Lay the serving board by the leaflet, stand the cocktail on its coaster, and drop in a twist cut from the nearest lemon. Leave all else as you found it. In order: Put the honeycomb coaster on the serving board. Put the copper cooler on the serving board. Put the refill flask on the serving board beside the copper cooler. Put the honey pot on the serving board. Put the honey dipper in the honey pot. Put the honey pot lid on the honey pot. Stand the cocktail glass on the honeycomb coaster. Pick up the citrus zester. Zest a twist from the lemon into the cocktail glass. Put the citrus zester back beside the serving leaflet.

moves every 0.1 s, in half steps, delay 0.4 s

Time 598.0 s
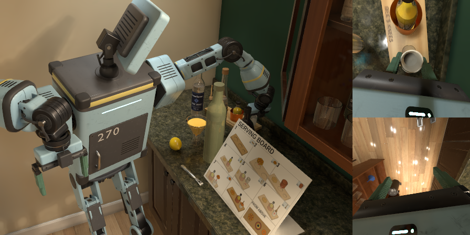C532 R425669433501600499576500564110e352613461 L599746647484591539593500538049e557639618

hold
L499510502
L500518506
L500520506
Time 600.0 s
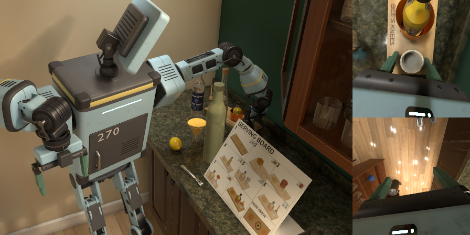C532 R425669433501600499576500564110e352613461 L597753650479590537588500547067e558646621

L501426498500492494500e478442496
L489418513501486490500e464432511
L482408532502478484500e449424524
L474408548499474478497e435424539
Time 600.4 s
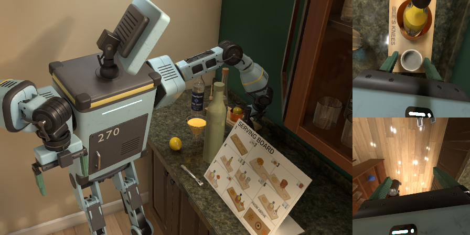C532 R425669433501600499576500564110e352614461 L598747649480591537588499548067e557640619

L468416559498472476500e426432548
L468424567494474476494e423444555
L465434575490478480500e423460555
L466448583486484480495e421480567
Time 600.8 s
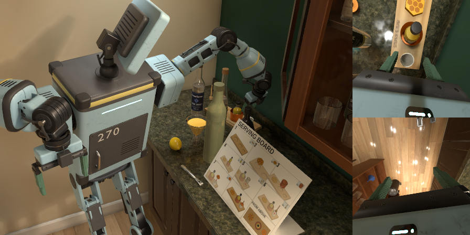C532 R425669433501600500576500564110e352614460 L594728655486593535579489560066e546625624

L467468592481490483500e422502581
L470488596476498485495e430528590
L471506598471506487500e437552592
L472522596470510489495e448572586
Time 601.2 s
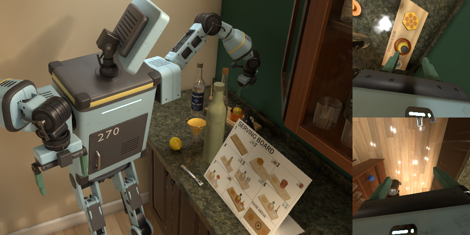C532 R425670433501600500576500564110e352614460 L586713671497596526565482574055e529615637

L468526595470508489500e459582579
L459524592471502492496
L451516589472494494500
L443516584477486494497
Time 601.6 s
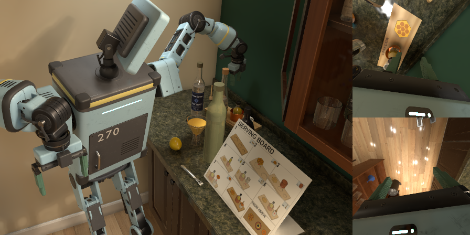C532 R425669434501600499576499564110e352614460 L580714692507600506565491575045e515625656

L438522578484478490500e459578538
L436530573491472488500e440574536
L437538565496472486500e437560528
L447538553498476487500e446542519
